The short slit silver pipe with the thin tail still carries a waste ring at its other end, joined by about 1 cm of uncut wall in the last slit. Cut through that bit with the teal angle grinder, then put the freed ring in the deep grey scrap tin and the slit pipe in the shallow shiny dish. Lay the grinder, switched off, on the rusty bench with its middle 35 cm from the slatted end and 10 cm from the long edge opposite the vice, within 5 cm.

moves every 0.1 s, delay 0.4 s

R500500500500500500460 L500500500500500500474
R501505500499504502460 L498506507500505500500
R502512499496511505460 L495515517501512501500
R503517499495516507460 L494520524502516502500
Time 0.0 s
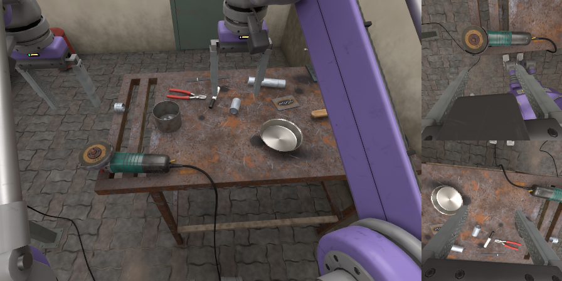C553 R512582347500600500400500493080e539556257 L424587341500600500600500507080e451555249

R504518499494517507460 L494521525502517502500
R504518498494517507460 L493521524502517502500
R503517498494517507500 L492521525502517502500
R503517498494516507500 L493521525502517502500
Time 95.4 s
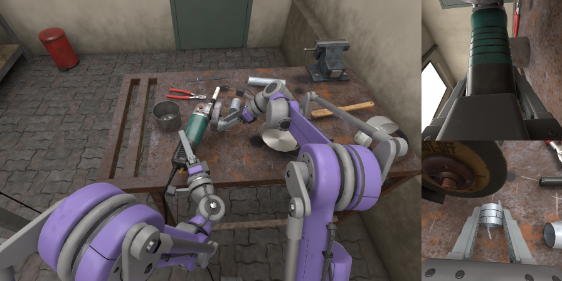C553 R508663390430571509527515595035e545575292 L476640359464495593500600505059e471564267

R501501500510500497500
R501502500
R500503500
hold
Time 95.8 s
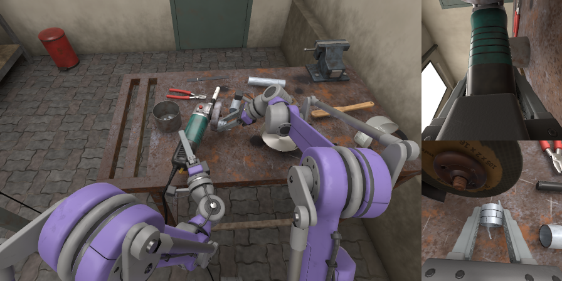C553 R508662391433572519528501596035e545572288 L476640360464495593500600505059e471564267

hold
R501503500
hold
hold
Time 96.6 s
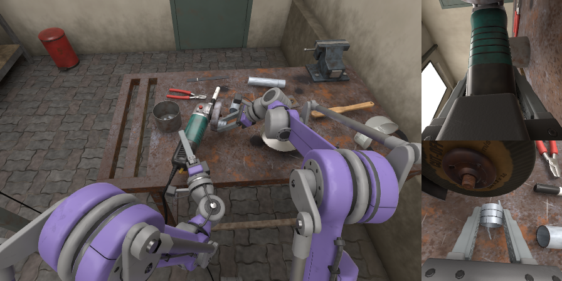C553 R508663391434572524528493596035e544570286 L476640360464495593500600505059e471564267

hold
hold
hold
hold
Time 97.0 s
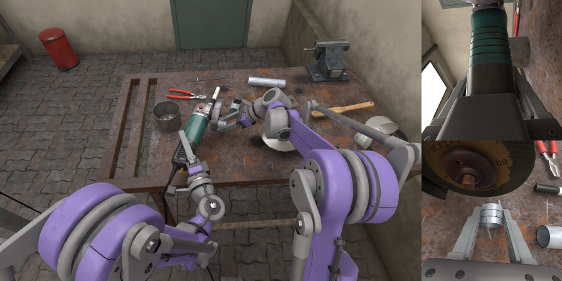C553 R508663391434572524528493596035e544570286 L476640360464495593500600505059e471564267

hold
hold
hold
hold
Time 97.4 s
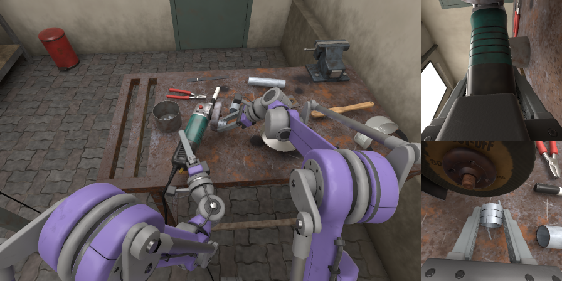C553 R508663391434572524528493596035e544570286 L476640360464495593500600505059e471564267

hold
hold
hold
hold
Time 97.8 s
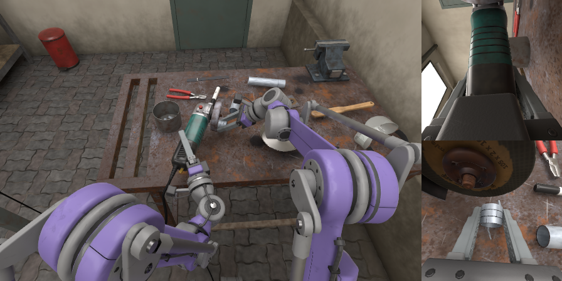C553 R508663391434572524528493596035e544570286 L476640360464495593500600505059e471564267

hold
hold
hold
hold
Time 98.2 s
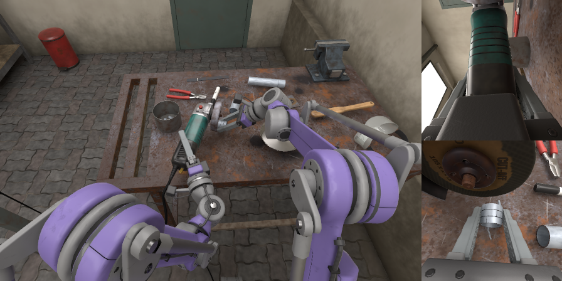C553 R508663391434572524528493596035e544570286 L476640360464495593500600505059e471564267

hold
hold
hold
hold
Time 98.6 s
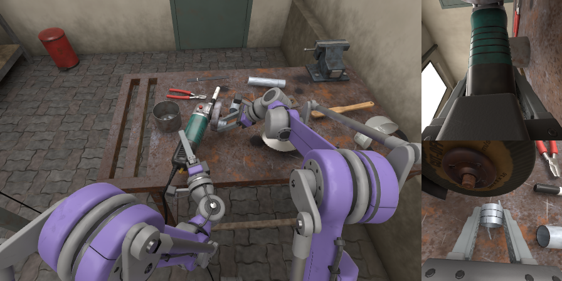C553 R508663391434572524528493596035e544570286 L476640360464495593500600505059e471564267

hold
hold
hold
hold
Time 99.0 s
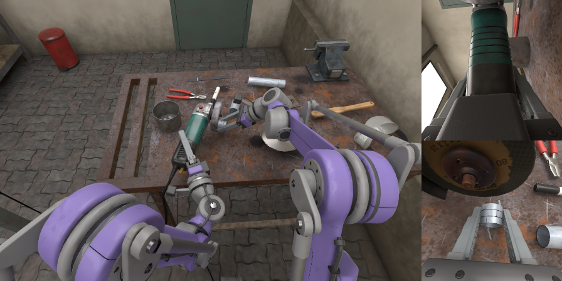C553 R508663391434572524528493596035e544570286 L476640360464495593500600505059e471564267

hold
hold
L501500500502500499500
L503504501501501499500
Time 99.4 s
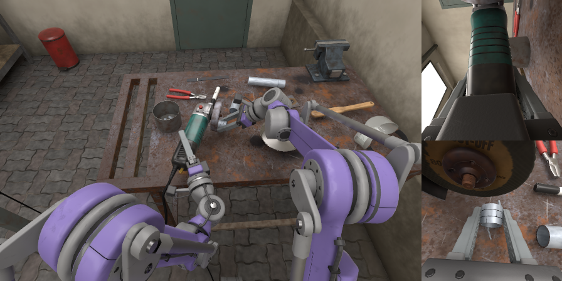C553 R508663391434572524528493596035e544570286 L476640360464495593500600505059e471564267

L504506501500501499500
L503505501500500499500
L502503500501500499500
L501501500
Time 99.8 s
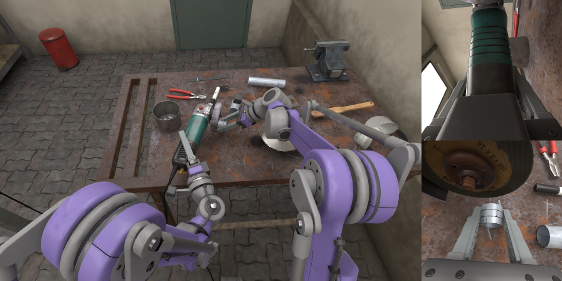C553 R508663391434572524528493596035e544570286 L476641360464495593499600505059e471564267

L500500500
L500500500
hold
hold
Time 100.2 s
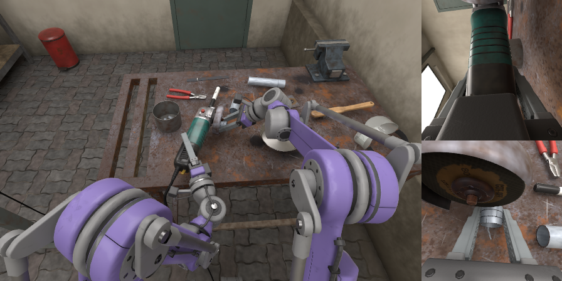C553 R508663391434572524528493596035e544570286 L478644360465497594499600502059e473566270

hold
hold
hold
hold
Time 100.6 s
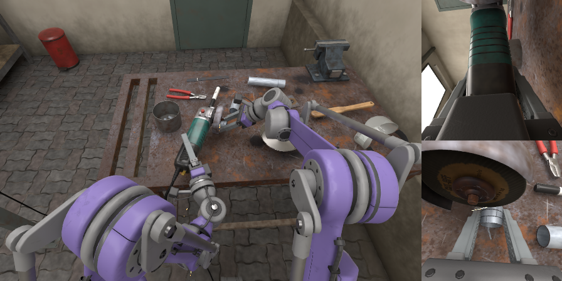C553 R508663391434572524527493596035e544570286 L477645360465497594499600503059e474566271

hold
hold
L500499499
hold
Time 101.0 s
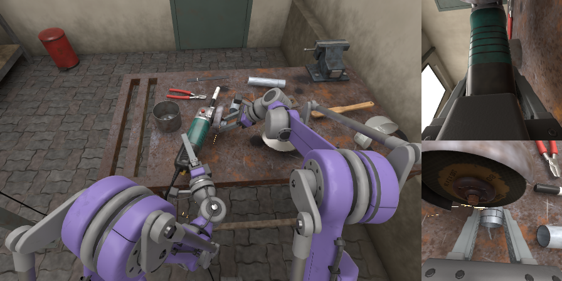C553 R508663391434572524527494596035e544570286 L478645360465497594499600503059e474566271

hold
L500498500
hold
hold
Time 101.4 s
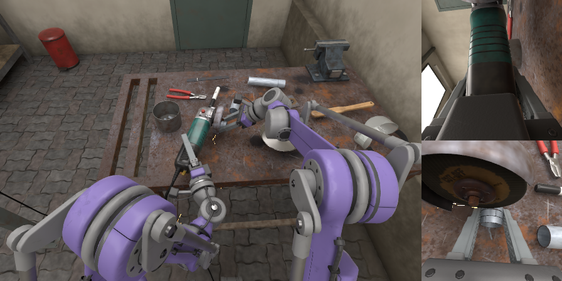C553 R508663391434572523527494596036e544570286 L477645360465497594499600503059e474566271

R500503502501501500500
hold
hold
hold
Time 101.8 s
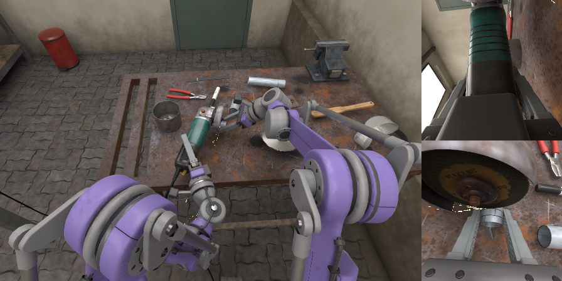C553 R508663391434572523527494596036e544570286 L477645360465497594499600503059e474567271

hold
hold
L500494500
L499491500
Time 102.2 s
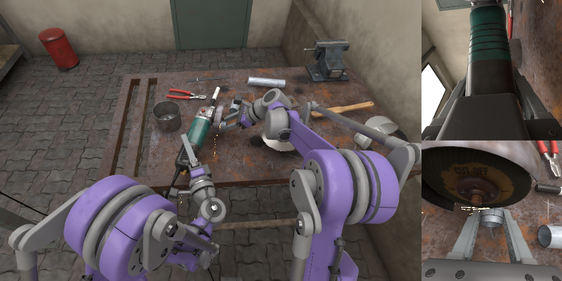C553 R508663391434571524527493596036e544570286 L477645360465497593499600503059e474567271

L498491499
L498492500
hold
hold
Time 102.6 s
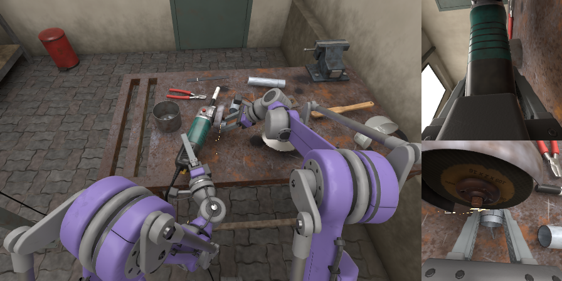C553 R508663390434571523527494596036e544570286 L477644360465497594499600503059e473566270

hold
hold
hold
hold
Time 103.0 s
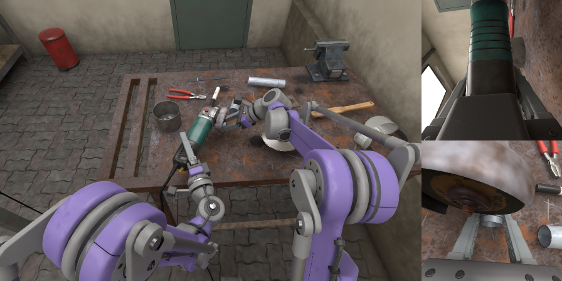C553 R508663391434571524527493596035e544570286 L477642360465497594498600502059e472564268

hold
hold
hold
hold
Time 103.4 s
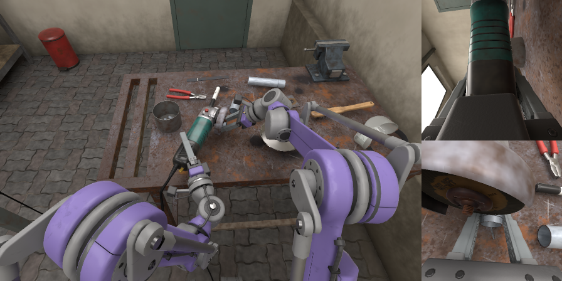C553 R508663391434571524527493596035e544570286 L477643360465497594498600502059e472564268

hold
hold
hold
hold
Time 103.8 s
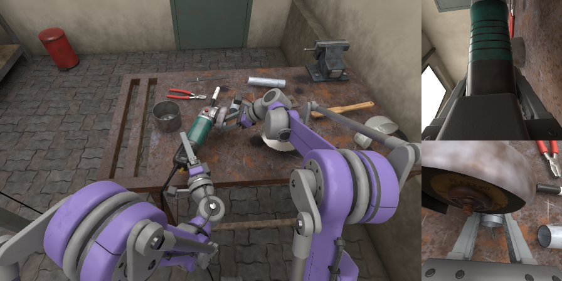C553 R508663391434571524527493596035e544570286 L476642360465497594498600502059e472564268

hold
hold
hold
hold
